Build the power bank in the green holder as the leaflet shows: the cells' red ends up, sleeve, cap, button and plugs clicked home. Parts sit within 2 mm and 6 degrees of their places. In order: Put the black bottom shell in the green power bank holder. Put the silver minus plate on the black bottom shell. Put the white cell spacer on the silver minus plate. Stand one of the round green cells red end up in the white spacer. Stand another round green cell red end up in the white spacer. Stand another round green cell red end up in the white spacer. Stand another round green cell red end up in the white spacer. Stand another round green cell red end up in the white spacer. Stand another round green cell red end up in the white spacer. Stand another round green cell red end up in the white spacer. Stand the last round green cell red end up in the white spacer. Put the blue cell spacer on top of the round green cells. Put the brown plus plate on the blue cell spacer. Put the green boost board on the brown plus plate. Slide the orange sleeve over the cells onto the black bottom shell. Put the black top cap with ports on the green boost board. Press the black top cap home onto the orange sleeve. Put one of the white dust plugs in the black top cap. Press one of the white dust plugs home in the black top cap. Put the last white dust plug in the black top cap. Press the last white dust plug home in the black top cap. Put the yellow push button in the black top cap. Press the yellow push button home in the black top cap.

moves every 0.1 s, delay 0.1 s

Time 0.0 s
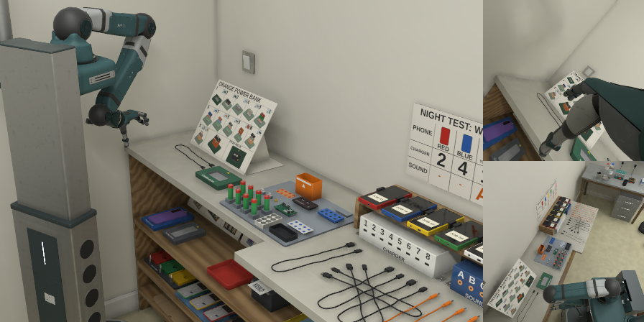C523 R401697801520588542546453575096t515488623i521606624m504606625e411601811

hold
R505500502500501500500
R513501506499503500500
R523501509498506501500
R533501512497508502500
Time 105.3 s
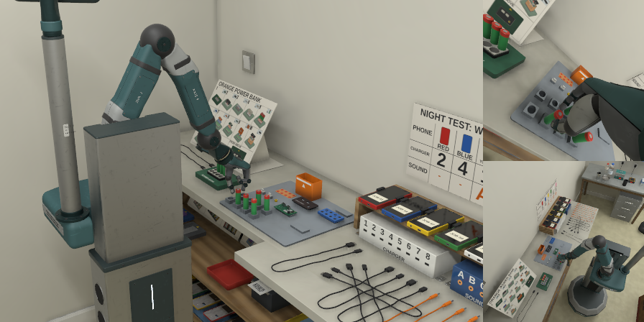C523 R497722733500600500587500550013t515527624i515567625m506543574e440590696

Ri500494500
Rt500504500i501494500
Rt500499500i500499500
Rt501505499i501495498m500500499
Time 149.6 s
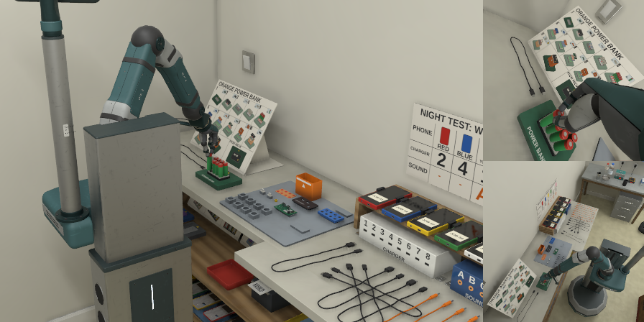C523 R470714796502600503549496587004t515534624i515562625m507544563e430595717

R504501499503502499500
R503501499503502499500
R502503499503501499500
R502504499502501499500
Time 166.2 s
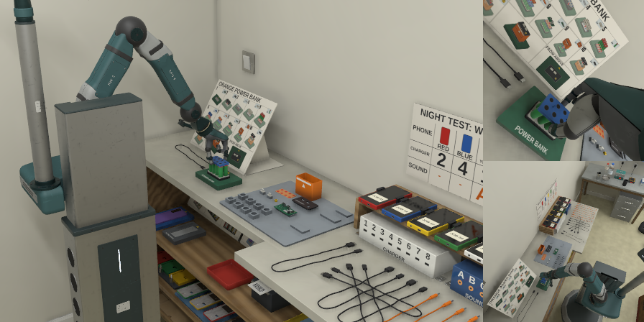C523 R478719792503600495581500558029t515517624i515577625m506545564e412594748

R500498500m500500506
R500492500m500500506
R499485500m500500505
R499481500m500499504
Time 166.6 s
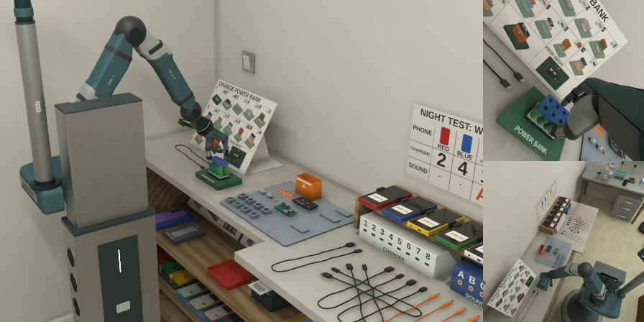C523 R478718792503600495581500558030t515516624i515577625m506544570e411593748

R500482500
R500489500
Rm500500501
R500500500500500500500
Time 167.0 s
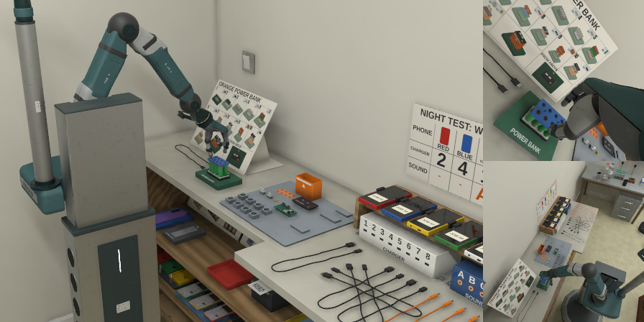C523 R478711792503600496581500558029t515516624i515577625m506543574e407590745

hold
Ri500501500
Rt500497501i500505501
Rt500488501i500514501
Rt500479500i500522500
Rt500477498i500522498
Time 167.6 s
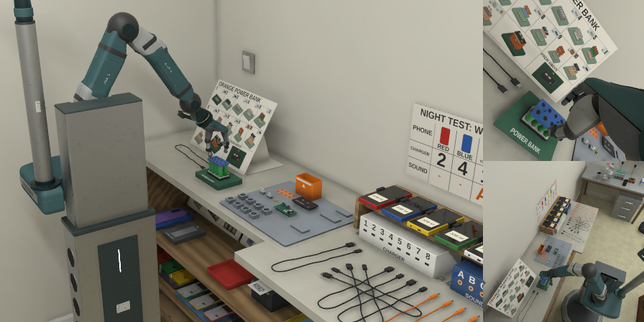C523 R478711792503600496581500558036t515512625i515583626m506543574e407590745

Rt501483497
hold
hold
hold
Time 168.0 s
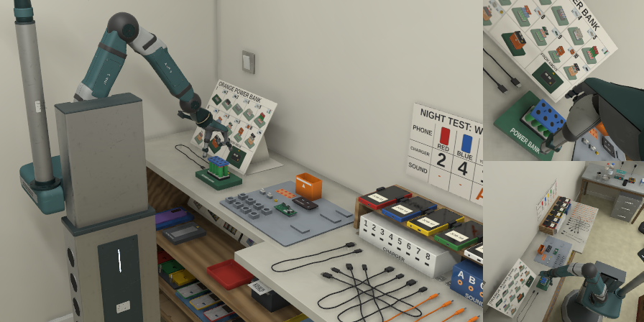C523 R478711792503600496581500558070t515489623i515605624m506543574e407590745

hold
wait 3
R500494500t499515502i500485502
R500490500t500518498i500483498
R500492500t500516495i500485495
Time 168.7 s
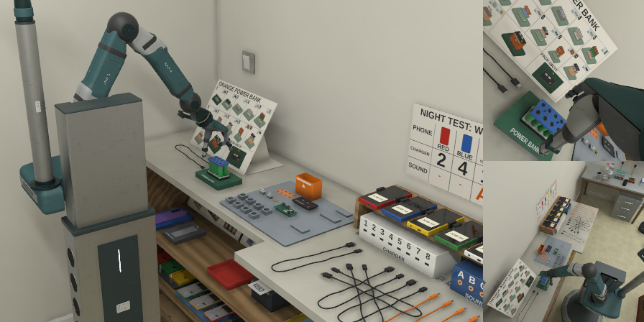C523 R478710792503600496581500558067t515491623i515602625m506543574e406590745

Rt500512488i501487484
Rt500511485i501489485
R500500500t501510491i501493493
Rt500505496i500499500m500500498
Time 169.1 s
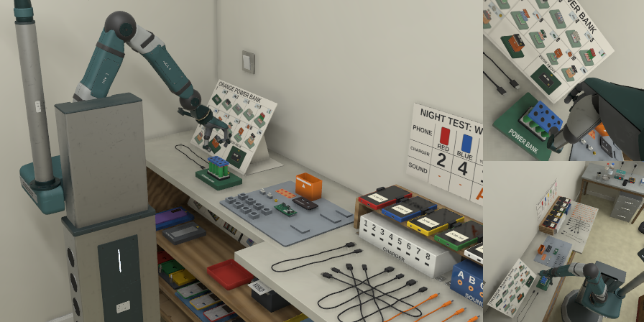C523 R478708792503600496581500558034t516512613i516579611m506543574e405589744

Rt500503497i500498498m500501500
Rm500500501
Rm500500501
B498500500
B491500500
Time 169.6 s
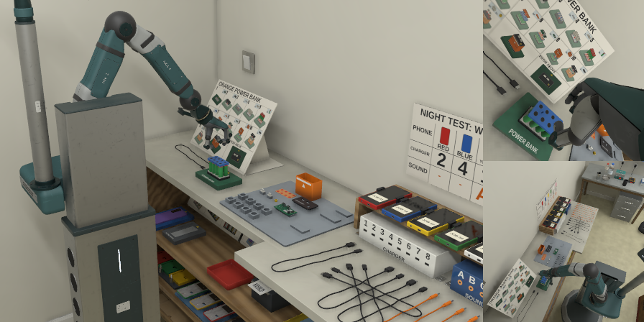C523 R478708792503600496581500558026t516518607i516575608m506544574e405589744

B481500500
B471500500
B462500500
B454500500
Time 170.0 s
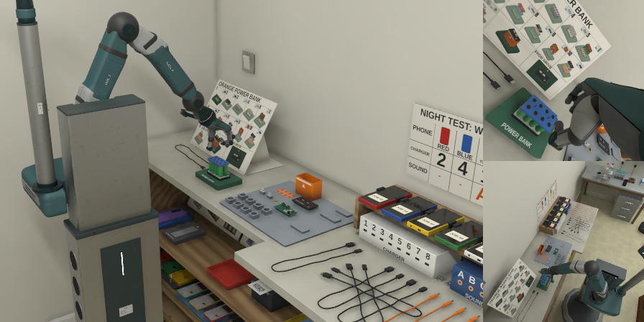C523 R482708785504600495581500558026t516518606i516575607m506544574e409589738

B447500500
B441500500
B437500500
B433500500
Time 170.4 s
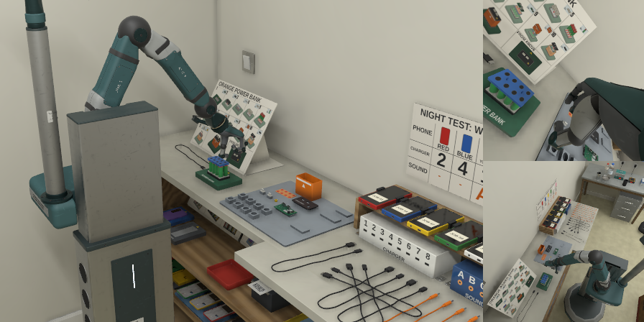C523 R494708767503600495581500558026t516518606i516575607m506544574e421589719

B431500500
B431500500
B432500500
B434500500
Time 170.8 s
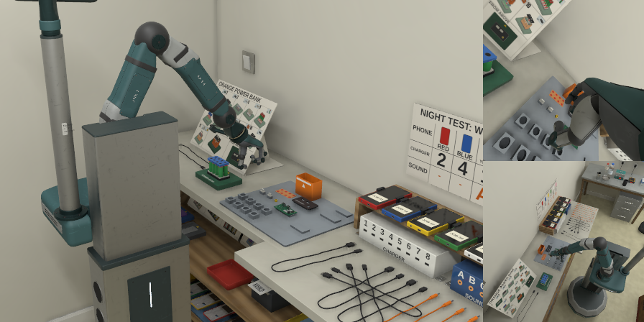C523 R510708742503600496581500558026t516518606i516575607m506544574e438589695

B437500500
B442500500
B448500500
B456500500
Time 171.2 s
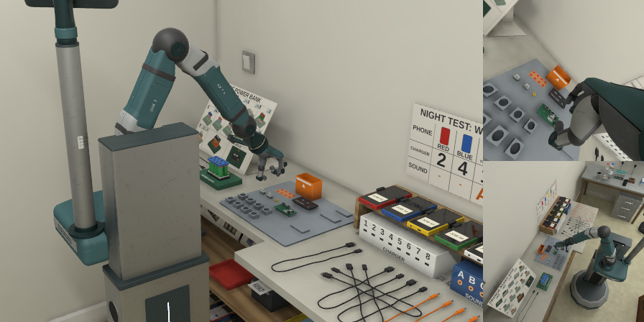C523 R526708719503600496581500558026t516518606i516575607m506544574e453589672

B464500500
B473500500
B482500500
B492500500
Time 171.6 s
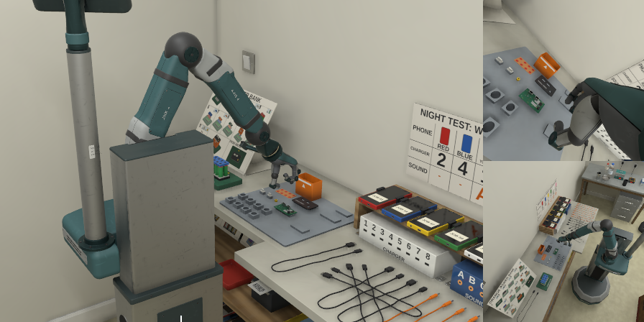C523 R535708706503600496581500558026t516518606i516575607m506544574e462589658

hold
hold
R500501515500498500500 B500500500
R502502531501495501500
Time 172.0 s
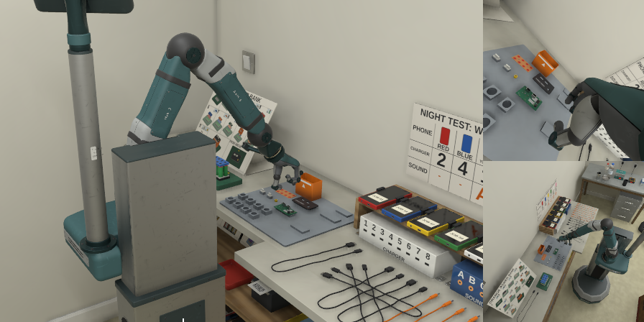C523 R536708704503600496581500558026t516518606i516575607m506544574e463589657

R503503545501494501500
R502503553501493501500
R501504556501493501500
R501504558502494501500
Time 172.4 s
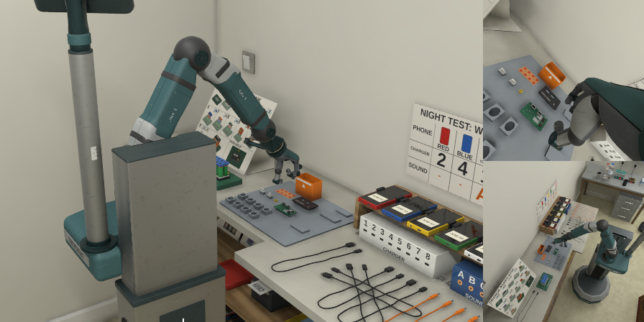C523 R537709721502600496576501565026t516518606i516575607m506544574e467593664

R501503558502494501500
R500504557502495501500
R500507555502495501500
R501512551501496501500
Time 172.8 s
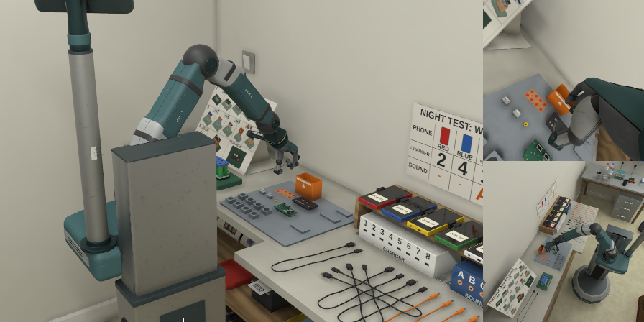C523 R538711746500600498570501571026t516518606i516575607m506544574e472602676

R501523538501497500500
R500534524
R499538512501499500500
R499538504501500500500
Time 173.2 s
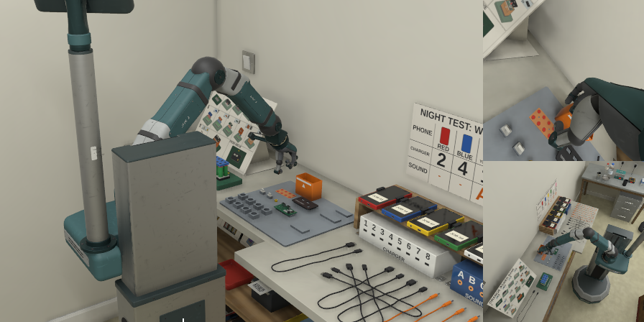C523 R538719761499600499566502575026t516518606i516575607m506544574e476613687

R499534500
R499529499
R500517500
R500506500
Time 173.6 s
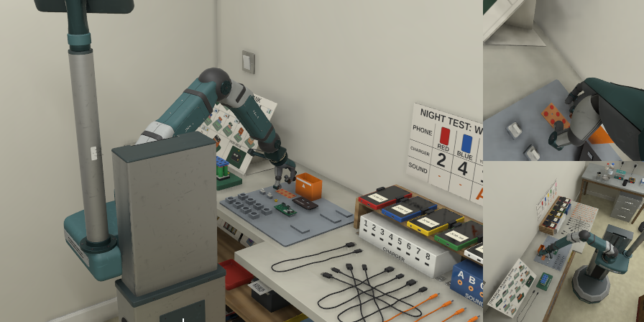C523 R538735763499600499566501575026t516518606i516575607m506544574e480621692

hold
hold
hold
hold
R501504498
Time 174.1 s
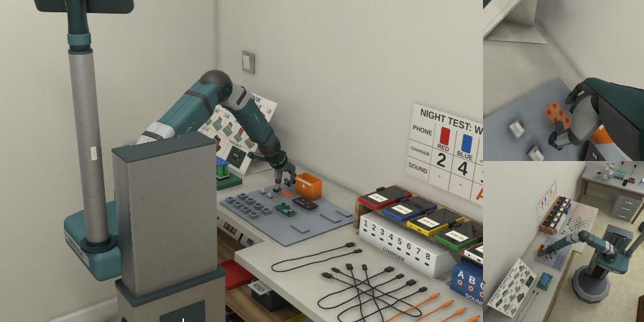C523 R538737763499600500566501575026t516518606i516575607m506544574e480622692

R502509496500500499500
R502510497
R500508499
R500504500
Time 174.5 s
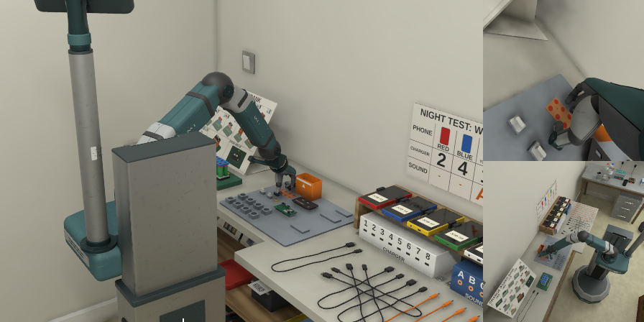C523 R539740762500600500566500575026t516518606i516575607m506544574e481624693

Rt501501500i500500501
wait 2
Rt501505500i501496501
Ri500496501
Ri500495501
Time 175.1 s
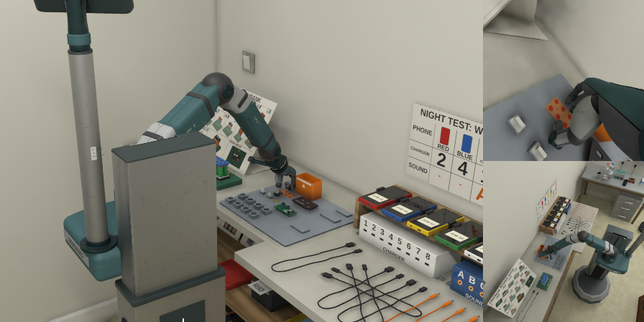C523 R539740762500600500566500575024t517520606i517574607m506544574e481624693

Ri500495500
hold
Rt500502500i500498500
Rt499500500m500500499
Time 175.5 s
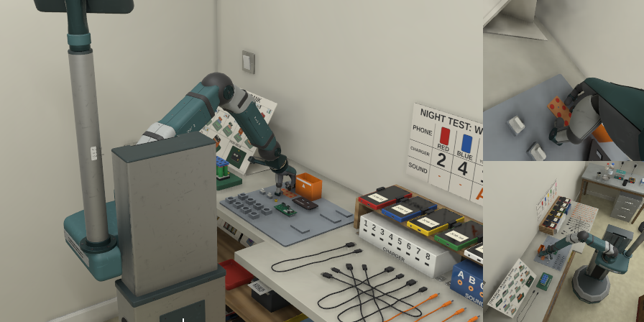C523 R539740762500600500566500575019t517524606i517571607m506544574e481624693

Ri500497500m500500497
Rt500500499
Rt500501499m500500497
Rt500502500i500497500m500500497
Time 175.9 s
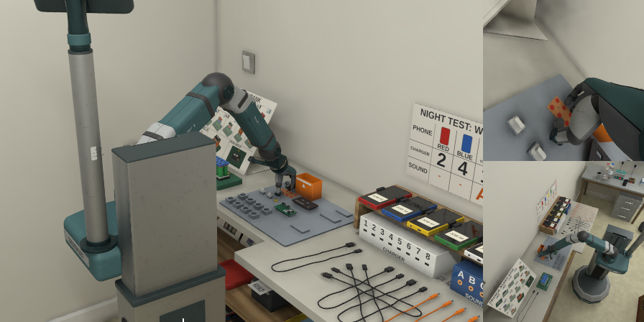C523 R539740762500600500566500575019t517523606i517571607m506544572e481624693

Rt500502500m500500497
Rm500500497
R498500499m500500497
R498496499
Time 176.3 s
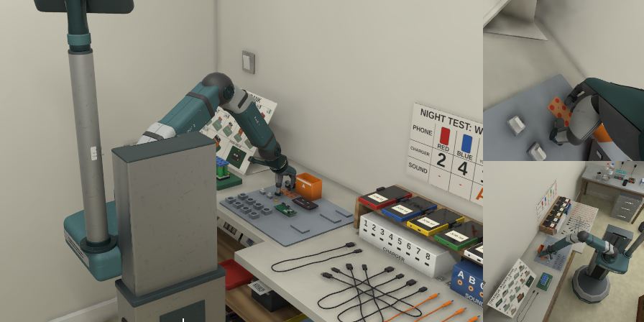C523 R539740762500600500566500575019t517524606i517571607m506544569e481624693

R499493500i500496499
R500490500t501503499
R500492500
hold
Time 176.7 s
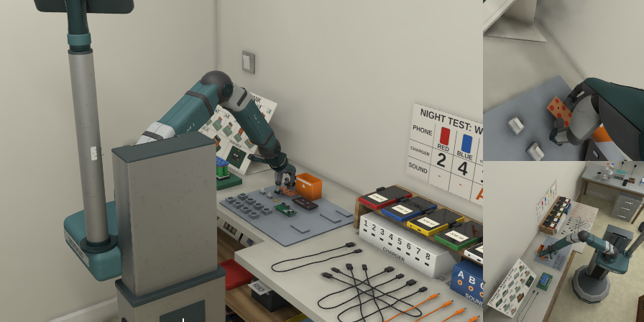C523 R538738762500600500566500575019t517523607i517570608m506544566e481622692

hold
hold
R500488499
R498476496
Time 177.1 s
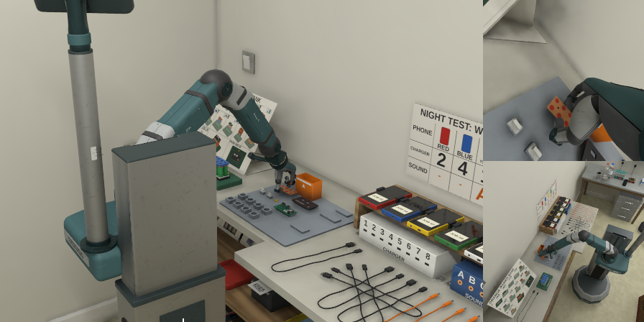C523 R538736762500600500566500575019t517523607i517570608m506544566e480622692

R494467488
R490466478500501500500
R486473468500502500500
R483481462500502500500
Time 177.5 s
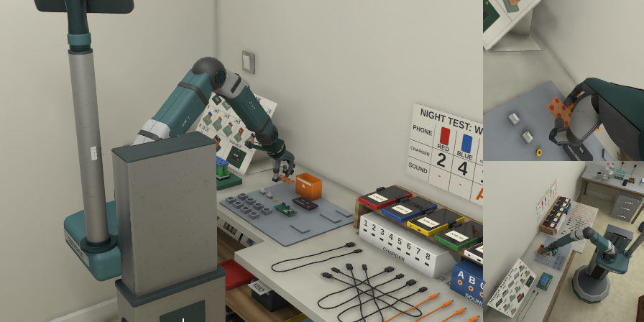C523 R536724757501600500567500574019t517523607i517570608m506544566e476611686

R483486459499503500500
R482488458499503500500
R482488458499503500500
R483488459499503500500
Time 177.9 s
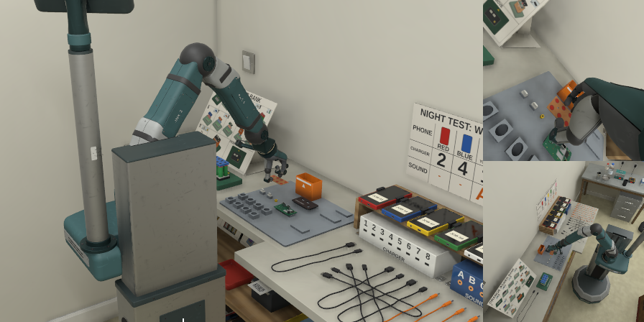C523 R528717738501600500570499571019t517523607i517570608m506544566e469599675

R486490466500503500500
R490494475500503500500
R495497486
R499499495499500501500
